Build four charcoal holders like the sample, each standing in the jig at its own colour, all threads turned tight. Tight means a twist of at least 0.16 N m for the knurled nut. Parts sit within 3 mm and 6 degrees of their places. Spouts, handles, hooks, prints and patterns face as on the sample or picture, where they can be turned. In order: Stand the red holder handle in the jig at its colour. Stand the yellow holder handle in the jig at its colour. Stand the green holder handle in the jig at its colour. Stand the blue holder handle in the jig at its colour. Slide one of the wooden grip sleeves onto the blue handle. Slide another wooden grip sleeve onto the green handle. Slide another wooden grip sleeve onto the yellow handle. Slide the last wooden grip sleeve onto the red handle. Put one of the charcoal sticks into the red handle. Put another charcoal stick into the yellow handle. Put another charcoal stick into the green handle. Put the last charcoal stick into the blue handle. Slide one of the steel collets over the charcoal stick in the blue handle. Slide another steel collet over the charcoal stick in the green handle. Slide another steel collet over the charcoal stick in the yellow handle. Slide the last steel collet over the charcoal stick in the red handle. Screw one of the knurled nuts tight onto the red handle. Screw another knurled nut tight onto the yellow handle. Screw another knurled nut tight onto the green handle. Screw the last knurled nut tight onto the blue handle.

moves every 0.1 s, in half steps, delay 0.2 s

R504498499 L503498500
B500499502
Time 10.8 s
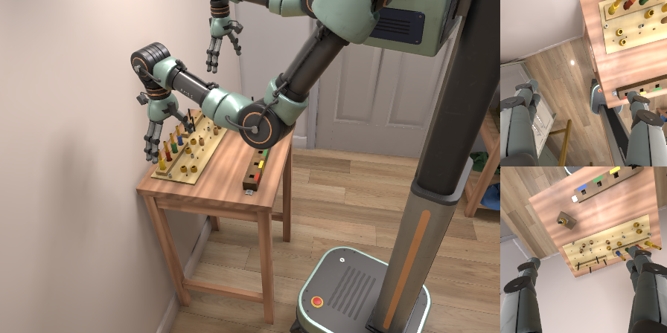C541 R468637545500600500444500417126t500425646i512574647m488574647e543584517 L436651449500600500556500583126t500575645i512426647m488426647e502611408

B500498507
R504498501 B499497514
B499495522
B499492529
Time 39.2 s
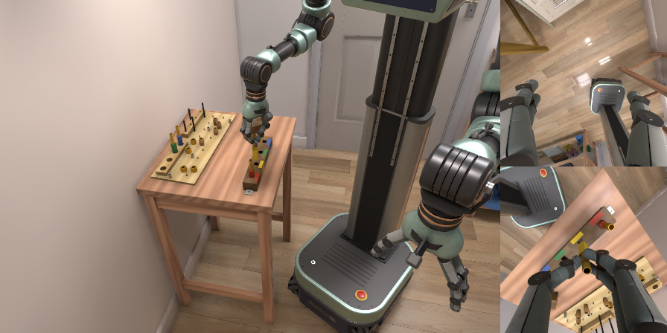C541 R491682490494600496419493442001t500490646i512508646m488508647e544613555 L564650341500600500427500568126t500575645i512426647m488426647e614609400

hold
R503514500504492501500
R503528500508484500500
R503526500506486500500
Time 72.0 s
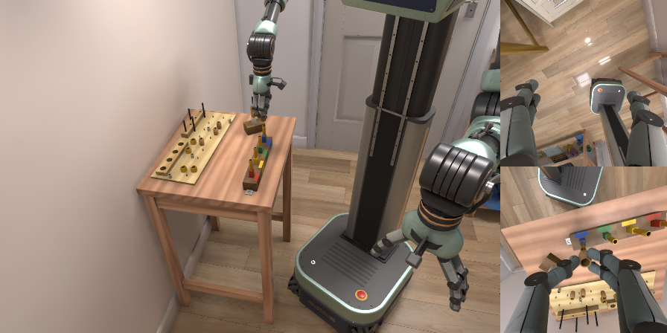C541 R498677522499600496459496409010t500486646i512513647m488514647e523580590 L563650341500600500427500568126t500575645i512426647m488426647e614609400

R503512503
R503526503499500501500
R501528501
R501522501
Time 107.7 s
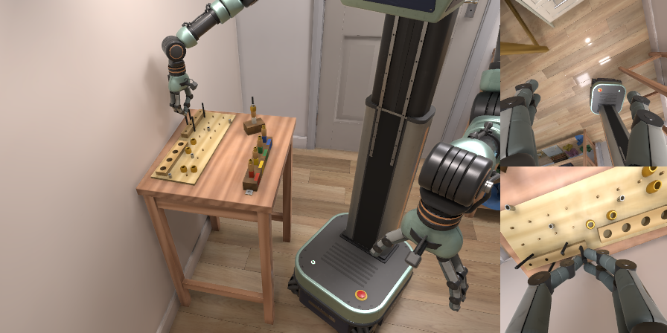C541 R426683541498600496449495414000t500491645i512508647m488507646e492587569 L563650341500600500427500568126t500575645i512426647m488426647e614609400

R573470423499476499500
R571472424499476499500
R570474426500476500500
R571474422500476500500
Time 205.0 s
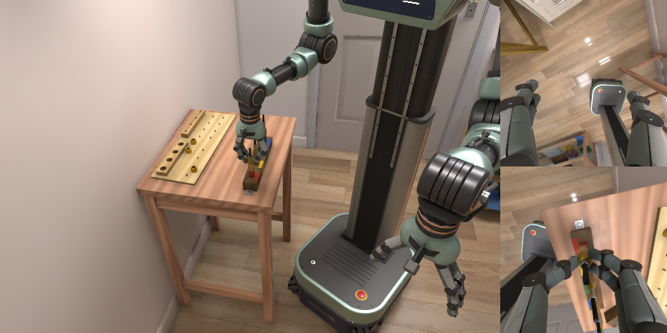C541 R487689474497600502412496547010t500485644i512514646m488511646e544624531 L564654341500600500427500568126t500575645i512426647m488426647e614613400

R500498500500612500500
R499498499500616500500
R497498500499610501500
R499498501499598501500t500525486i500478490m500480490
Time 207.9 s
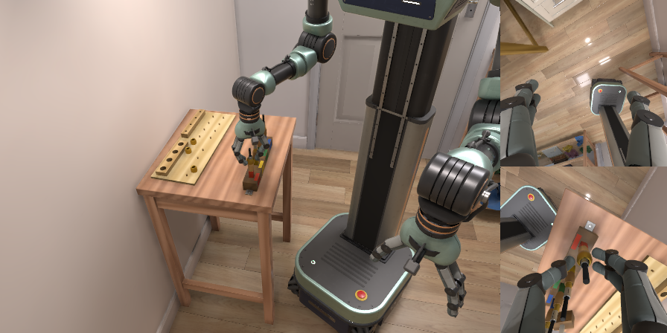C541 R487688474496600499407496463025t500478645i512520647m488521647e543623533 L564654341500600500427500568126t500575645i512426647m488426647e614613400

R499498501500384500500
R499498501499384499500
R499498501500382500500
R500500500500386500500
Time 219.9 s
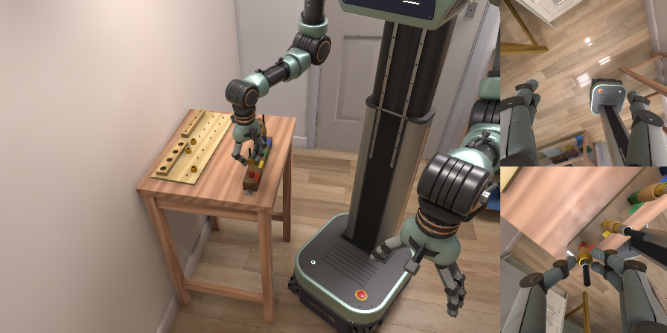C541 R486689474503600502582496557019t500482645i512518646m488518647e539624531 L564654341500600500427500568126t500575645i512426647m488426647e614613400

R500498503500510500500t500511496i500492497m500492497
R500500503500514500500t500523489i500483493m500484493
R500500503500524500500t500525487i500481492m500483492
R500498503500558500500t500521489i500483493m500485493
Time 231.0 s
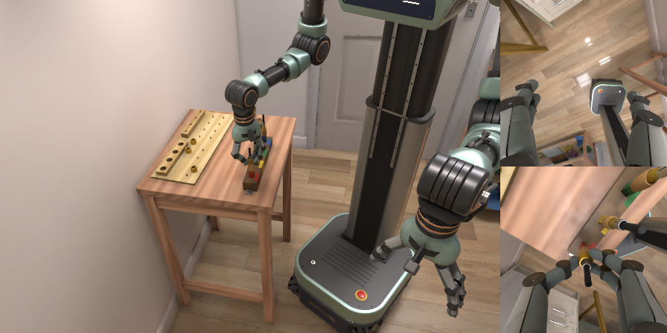C541 R486690474504600501591496542011t500486644i512515646m488513645e538624531 L563654341500600500427500568126t500575645i512426647m488426647e614613400

R500498506500608500500t500524488i500480491m500483493
R500496503500568500500t500526486i500478490m500480491
Rt500527485i500477490m500478490
hold
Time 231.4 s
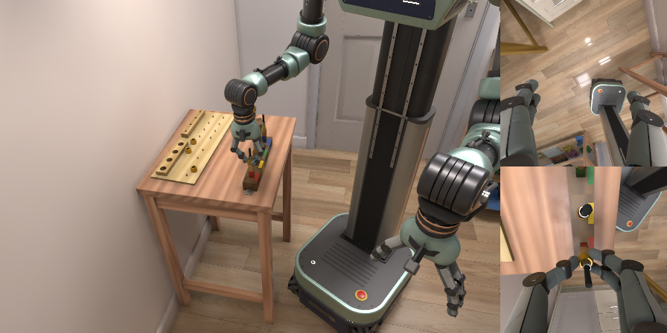C541 R486690474504600499595496469011t500486644i512514646m488514646e538624533 L564654341500600500427500568126t500575645i512426647m488426647e614613400

hold
R501498501499536501500
R501498501499566501500
R501498501500548500500
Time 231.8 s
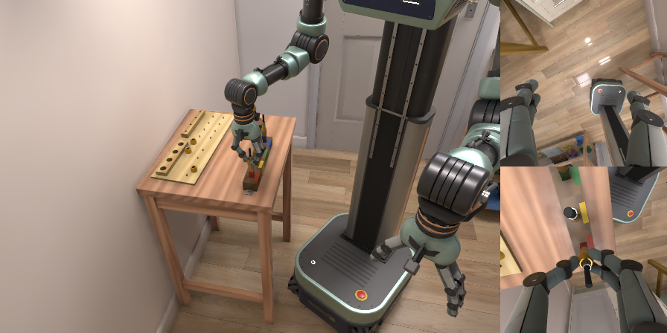C541 R486690474504600499591496460010t500486644i512514646m488514646e537624534 L564654341500600500427500568126t500575645i512426647m488426647e614613400

R500498500500520500500
hold
hold
Rt500521490i500484493m500483493
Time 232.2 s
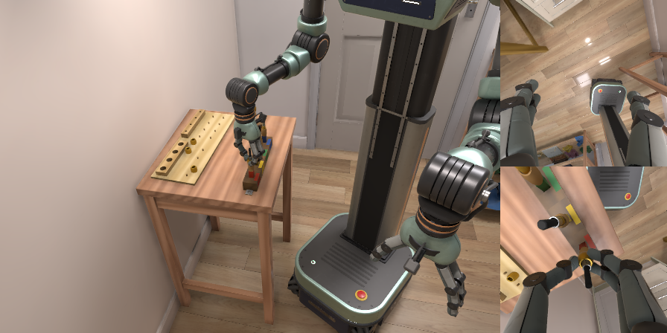C541 R486690475503600497575496434010t500486644i512513646m488514646e538623535 L564654341500600500427500568126t500575645i512426647m488426647e614613400

Rt500507497i500494498m500494498
Rt500499500i500501500m500501500
Rt500498500i500502500m500502500
Rt500497500i500504500m500502500
Rt500497500i500505500m500503500
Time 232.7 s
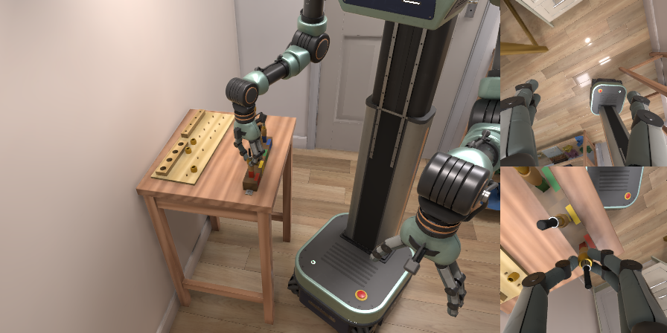C541 R486689475503600497574496433013t500485645i512513646m488515646e538623535 L564654341500600500427500568126t500575645i512426647m488426647e614613400

hold
hold
Rt500499500i500502500
Rt500498500i500502500m500501500
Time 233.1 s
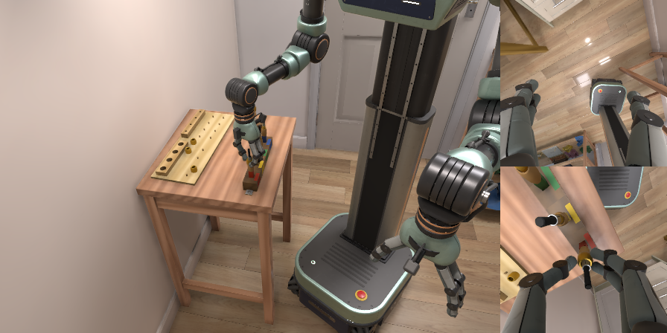C541 R486689474503600497574496433020t500481645i512518646m488519646e538623534 L563654341500600500427500568126t500575645i512426647m488426647e614613400

R501496501m500502500
R501486501
R500472503t500499500
R500448503t500499501i500501501
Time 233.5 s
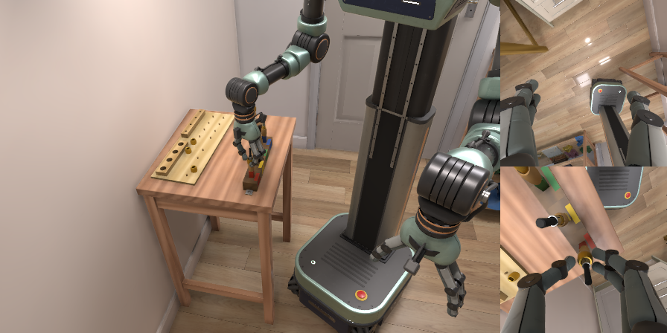C541 R486689474503600497574496433024t500479645i512520646m488520646e538623534 L564654341500600500427500568126t500575645i512426647m488426647e614613400

R500430503
R496432504
R484448507500496500500
R459472515500490500500
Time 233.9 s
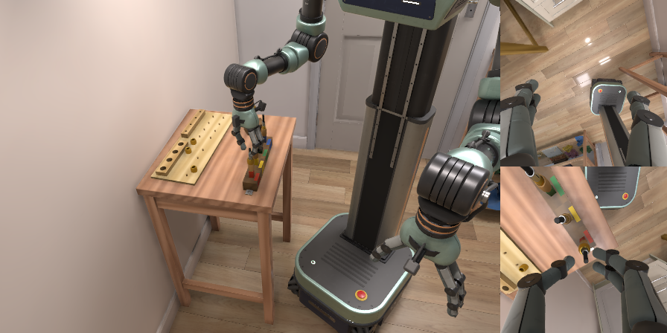C541 R486677475502600497574496433026t500478646i512521647m488521646e537623536 L564654341500600500427500568126t500575645i512426647m488426647e614613400

R433494523500484500500
R415516530500480500500
R409530533500480500500
R412540533500480500500
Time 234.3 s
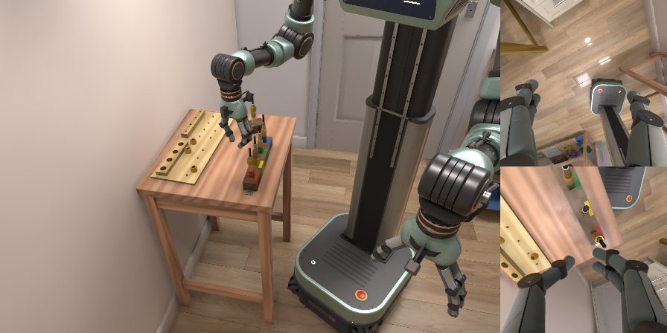C541 R478672477502600497579497438026t500478646i512521647m488521646e526621540 L564654341500600500427500568126t500575645i512426647m488426647e614613400

R413546532500480500500
R421548528500482500500
R421552528499482501500
R423558528500482503500
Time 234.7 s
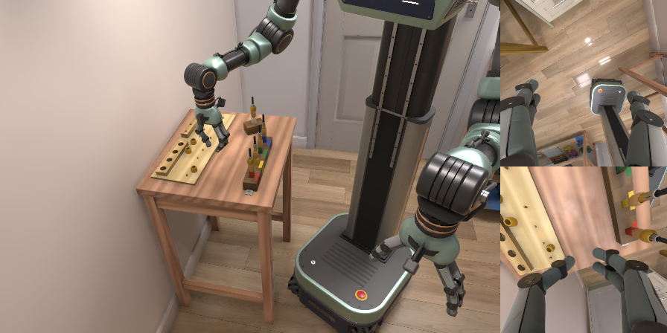C541 R455682485504600498588496452026t500478646i512521647m488521646e510617543 L563654341500600500427500568126t500575645i512426647m488426647e614613400

R432562525500484503500
R449562519499486501500
R464556515500490500500
R482542510501494501500
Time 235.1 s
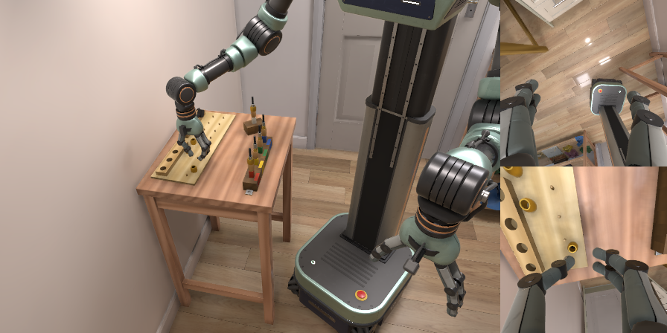C541 R439696490504600498593496464026t500478646i512521647m488521646e501614536 L563654341500600500427500568126t500575645i512426647m488426647e614613400

R493526504
R501512501
hold
hold
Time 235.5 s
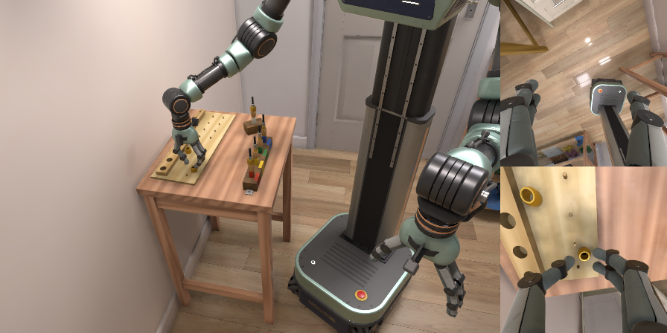C541 R435704492504600499595496468026t500478646i512521647m488521646e497613529 L563654341500600500427500568126t500575645i512426647m488426647e614613400

hold
R501510501
R501522499
R501522499
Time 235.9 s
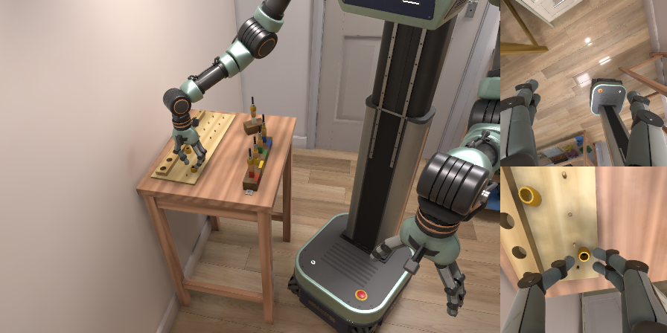C541 R435705492504600499595496468026t500478646i512521647m488521646e497613528 L563654341500600500427500568126t500575645i512426647m488426647e614613400

R503516500
R501508501
hold
hold
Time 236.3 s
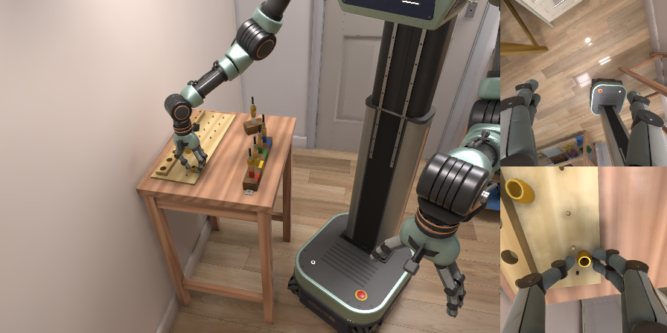C541 R435710492504600499595496468026t500478646i512521647m488521646e496613525 L563654341500600500427500568126t500575645i512426647m488426647e614613400

hold
Rt500505500i500495500m500496500
Rt500506500i500494500m500495500
Rt500506500i500494500
Rt500506500i500494500m500495500
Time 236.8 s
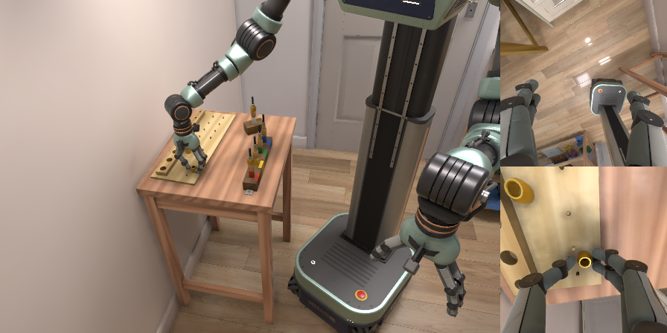C541 R435710492504600499595496468022t500481646i512519647m488519647e496613524 L563654341500600500427500568126t500575645i512426647m488426647e614613400

Rt500500499i500499499m500495500
Rt500504498i500496498m500498499
Rt500507497i500494498m500497498
Rt500510497i500494498m500496498
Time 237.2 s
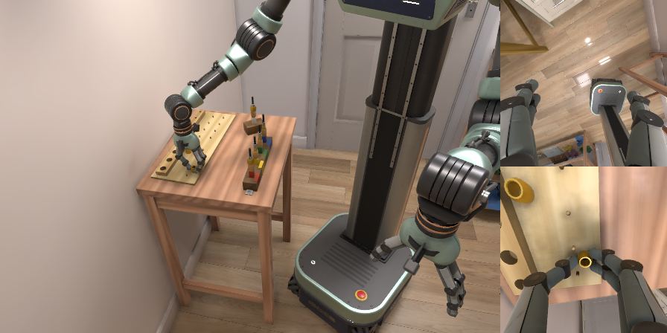C541 R435710492504600499595496468017t500482646i512516647m488516647e496613524 L563654341500600500427500568126t500575645i512426647m488426647e614613400

R503496500i500494498m500495498
R503484500i500493498
R504468501m500494498
R520448503499490501500t500508497
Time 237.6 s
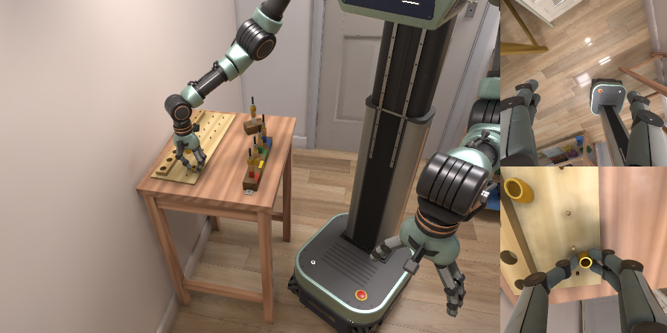C541 R435709491504600499594496468015t500484646i512516647m488516646e496613524 L563654341500600500427500568126t500575645i512426647m488426647e614613400

R540430500499480501500
R562424501500468500500i500492497
R578428499500460500500
R589432499500456500500
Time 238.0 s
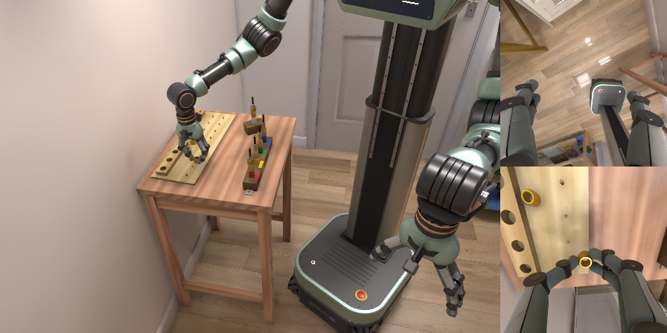C541 R441697491503600499597497477014t500484646i512516647m488516646e500615534 L563654341500600500427500568126t500575645i512426647m488426647e614613400

R593436498501454499500
R593440498501450499500
R596444498499450499500
R599448498499450499500
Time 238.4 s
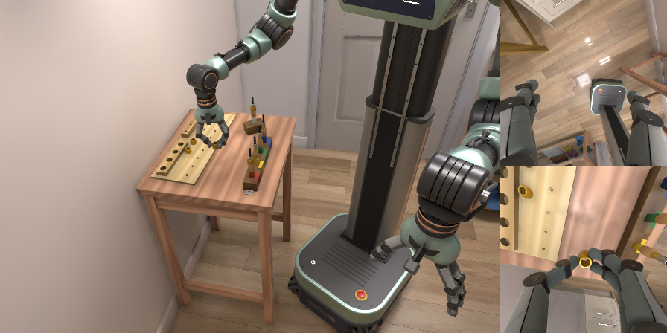C541 R460683491503600501599497511014t500484646i512515647m488516646e510615548 L564654341500600500427500568126t500575645i512426647m488426647e614613400

R596452498501450499500
R588462498501454499500
R572474499500462497500
R550490499500474497500
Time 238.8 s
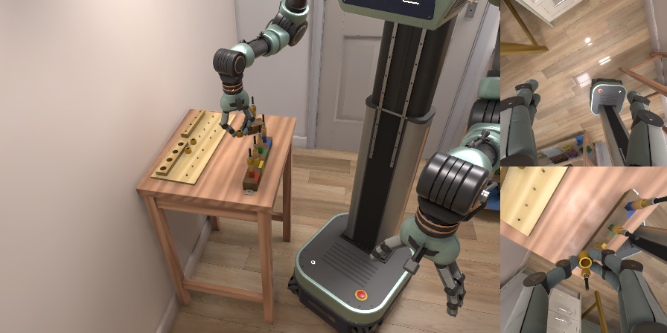C541 R480672490502600502588497547014t500484646i512515647m488516646e523616555 L563654341500600500427500568126t500575645i512426647m488426647e614613400

R530502499500486500500
R514506500500494500500
R506506503
hold
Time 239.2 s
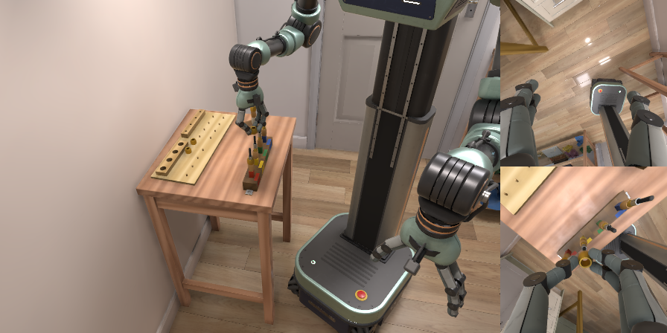C541 R490671490503600502579497561014t500484646i512515647m488516646e534618554 L564654341500600500427500568126t500575645i512426647m488426647e614613400

hold
hold
R500514500499498499500
R500530500497496497500
R500538500
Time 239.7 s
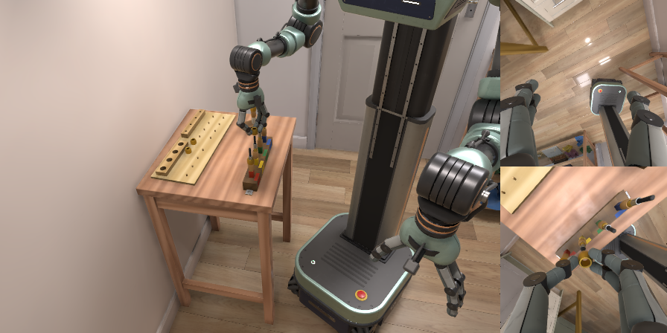C541 R490672490503600502579496561014t500484646i512515647m488516646e535618553 L563654341500600500427500568126t500575645i512426647m488426647e614613400

R500538500
R501532501
R501522501
R501524501
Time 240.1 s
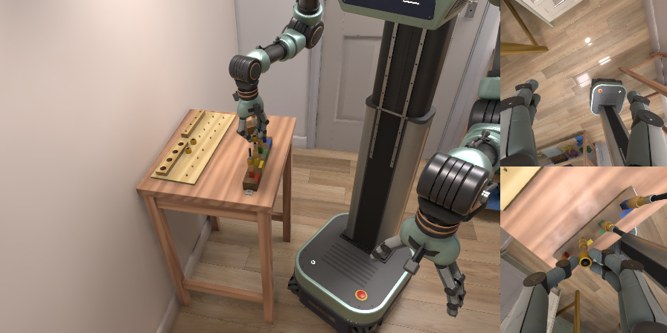C541 R490680490505600501578496563014t500484646i512515647m488516646e536619552 L563654341500600500427500568126t500575645i512426647m488426647e614613400

R501528501
R501526501
R501520501
hold
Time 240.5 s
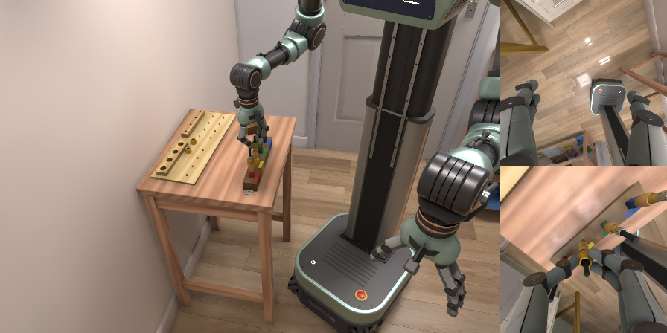C541 R490686490505600501578496563014t500484646i512515647m488516646e537619550 L564654341500600500427500568126t500575645i512426647m488426647e614613400

hold
hold
hold
R500500503500530500500t500512495i500491497m500491497
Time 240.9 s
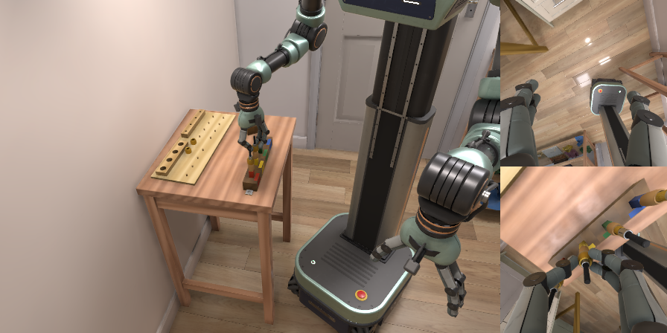C541 R490688490504600501578496563014t500484646i512515647m488516646e538619550 L564654341500600500427500568126t500575645i512426647m488426647e614613400

R500500503500562500500t500521490i500484494m500484494
R501500504501586501500t500529483i500477489m500477489
R501500504501602501500t500529483i500476489m500477489
R501500504501606501500m500477489
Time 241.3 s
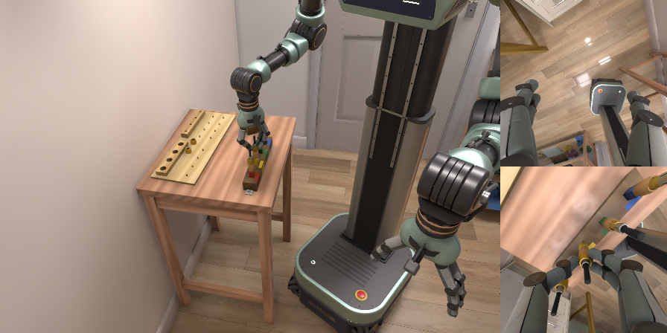C541 R490688490504600500590496544013t500485645i512515647m488516646e538619550 L564654341500600500427500568126t500575645i512426647m488426647e614613400

R501500504501610499500
R501500504500612500500t500528484
R501500504500610500500
R503500503500608500500
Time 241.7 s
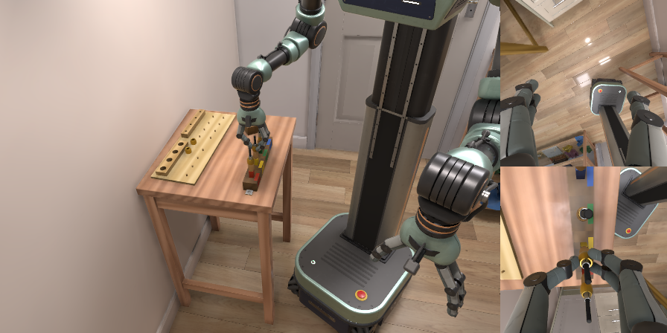C541 R490688490503600499598496478011t500487644i512514646m488515646e538618552 L564654341500600500427500568126t500575645i512426647m488426647e614613400

R503500503500612500500
R504500501500610500500
R504500501500612500500
R503500500500610500500
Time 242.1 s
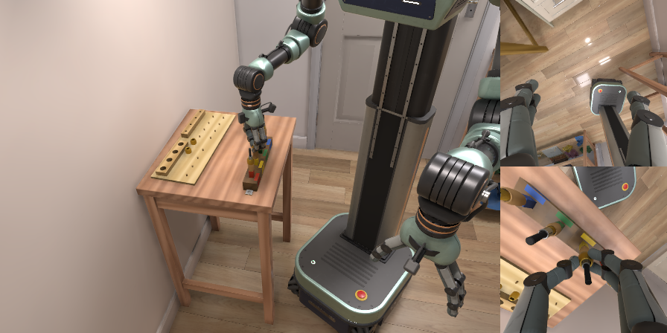C541 R490688491501600496542496409011t500487644i512514646m488515646e539618554 L564654341500600500427500568126t500575645i512426647m488426647e614613400

R503500500500608500500
R503500500500610500500
R503500500500610500500
R503500500500612500500
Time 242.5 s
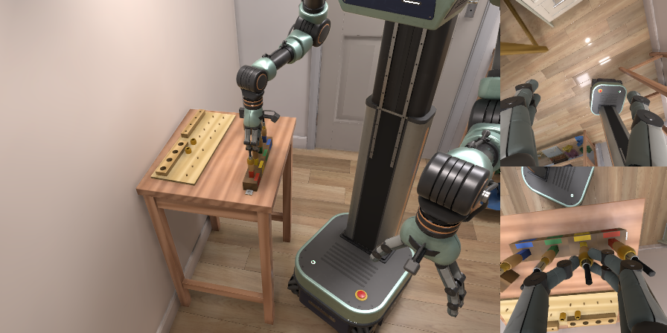C541 R491688491498600497461496408011t500487644i512514646m488515646e542618553 L564654341500600500427500568126t500575645i512426647m488426647e614613400

R501500499500610500500
R500500500500610500500
R500500500500610500500
R500500500500610500500
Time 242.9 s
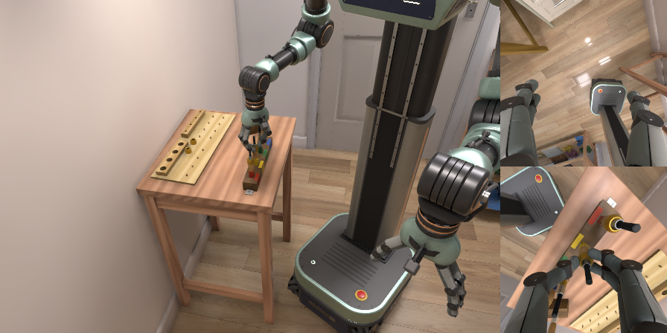C541 R491688490496600499406496466011t500487644i512514646m488515646e544619551 L564654341500600500427500568126t500575645i512426647m488426647e614613400

R500500500500608500500
R499500499500608500500
R499500499500610500500
R499500501500608500500
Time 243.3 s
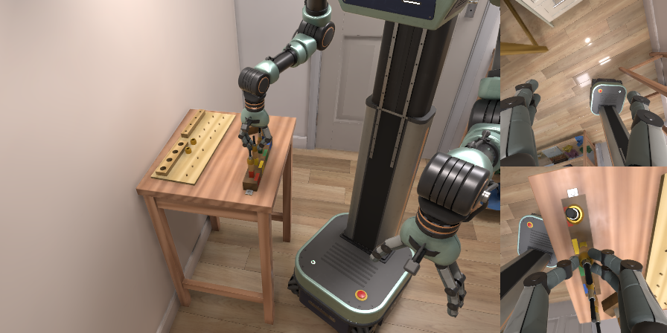C541 R491688490497600502411496545011t500487644i512514646m488515646e544619549 L564654341500600500427500568126t500575645i512426647m488426647e614613400

R499500501499612501500
R499500501499612501500
R499500501500606500500
R497500503500592500500
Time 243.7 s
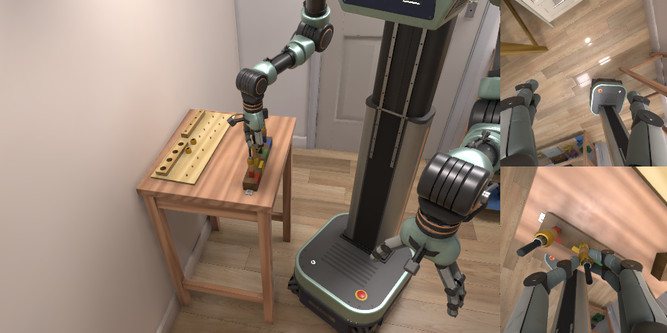C541 R490688490499600504473496596011t500487644i512514646m488515646e543620547 L564654341500600500427500568126t500575645i512426647m488426647e614613400

R499500504500576500500
R500500503499542499500
hold
hold
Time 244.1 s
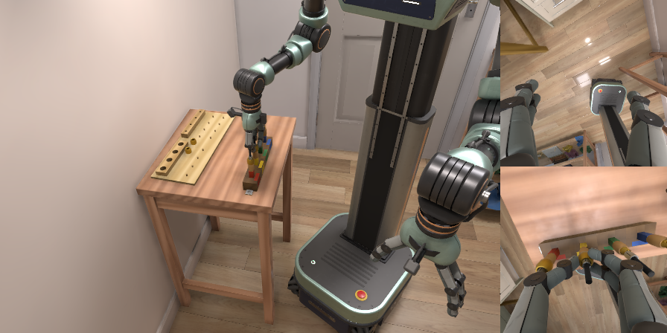C541 R490688490501600504540496591011t500487644i512514646m488515646e541620548 L564654341500600500427500568126t500575645i512426647m488426647e614613400

R501500501
Rt500521489i500481492m500482492
R501500501500496500500t500508497i500493498m500494498
R501500501500490500500t500499500i500501500m500501500
R501500501500482500500t500498500i500502500m500502500
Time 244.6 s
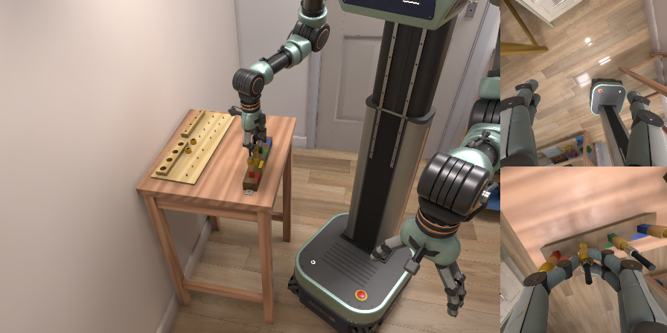C541 R490688490502600503546496589011t500486644i512514646m488515646e540620548 L564654341500600500427500568126t500575645i512426647m488426647e614613400

R501500501500472500500t500498500i500503500m500503500
R501500501499454501500t500498500i500503500m500503500
R503500503499432501500t500498500i500503500
R504500504500410500500
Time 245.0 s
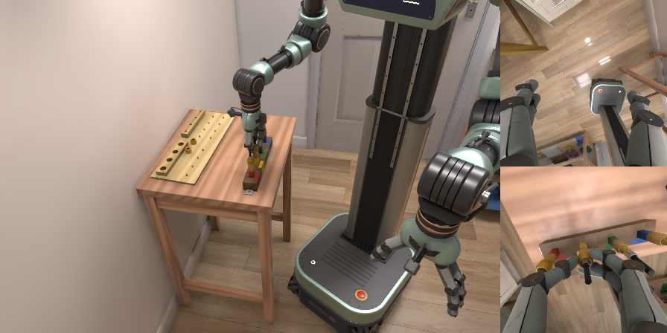C541 R490688490502600504534496594017t500483645i512517647m488517646e540620548 L564654341500600500427500568126t500575645i512426647m488426647e614613400

R506498503500394500500i500501500m500499500
R504498501500386500500
R503498503500384500500t500499500
R501498504499386501500m500501500
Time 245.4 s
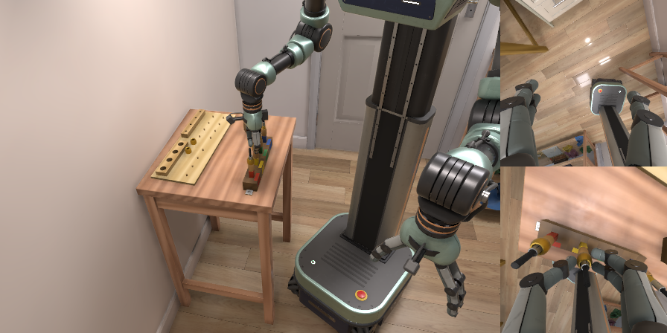C541 R491689490499600504472496596021t500481645i512519647m488519646e542620548 L563654341500600500427500568126t500575645i512426647m488426647e614613400

R501498504499384501500t500499500i500501500
R501498504500386500500t500499500
R500498503500384500500t500499500
R497498503500384500500t500499500
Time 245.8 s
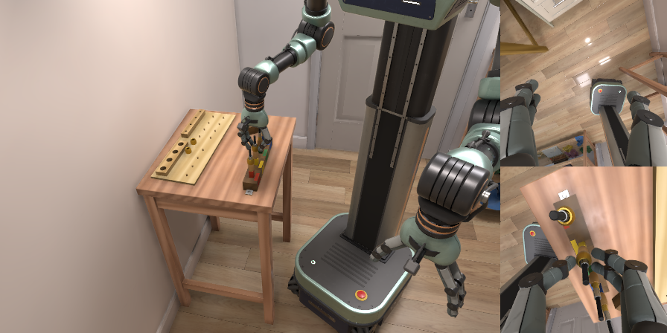C541 R491689490497600502409496542022t500480645i512520647m488519646e544619550 L564654341500600500427500568126t500575645i512426647m488426647e614613400

R500500503500384500500m500501501
R500500503500384500500
R499498501500384500500t500499500
R499498501500384500500
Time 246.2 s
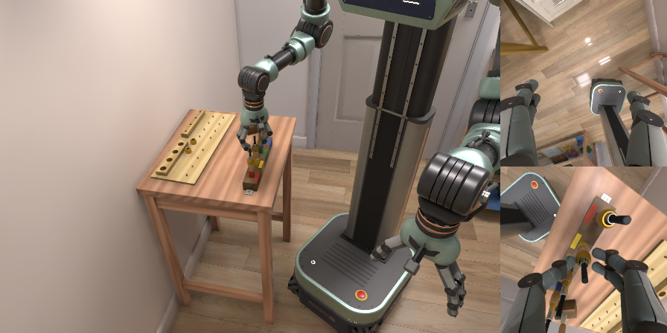C541 R491689490497600499409496458024t500479645i512520647m488520646e543618552 L564654341500600500427500568126t500575645i512426647m488426647e614613400

R499498501500384500500
R499500501500386500500
R500500500500386500500
R500498500500384500500
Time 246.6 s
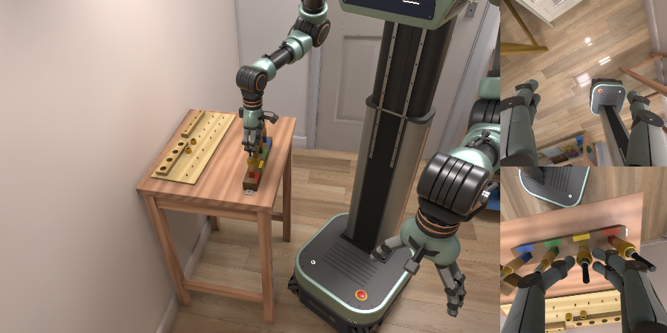C541 R490688491499600497474497404025t500479645i512520647m488521647e541618553 L564654341500600500427500568126t500575645i512426647m488426647e614613400

R500498500500384500500
R500498500500386500500
R501498499500384500500
R501500499500386500500
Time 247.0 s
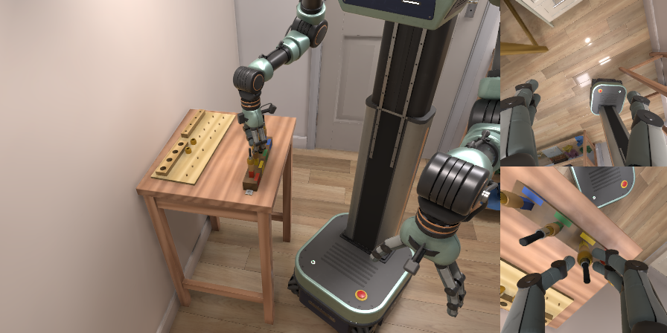C541 R490689490502600497556497417025t500478645i512520647m488521647e539618553 L563654341500600500427500568126t500575645i512426647m488426647e614613400

R503500500500386500500
R503498500500386500500
R503498500500388500500
R503498500500400500500
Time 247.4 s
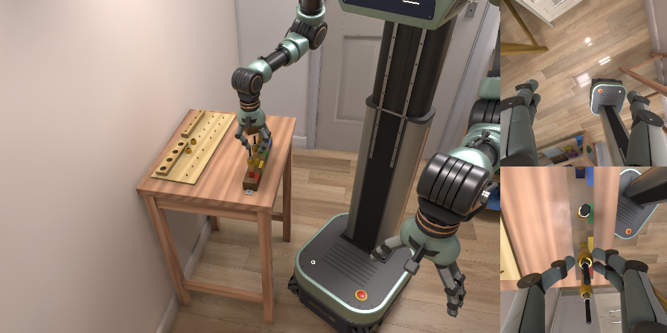C541 R490689490504600500599496489025t500478645i512520647m488521647e539619551 L563654341500600500427500568126t500575645i512426647m488426647e614613400

R503498500500420500500
R501498501500456500500
hold
hold
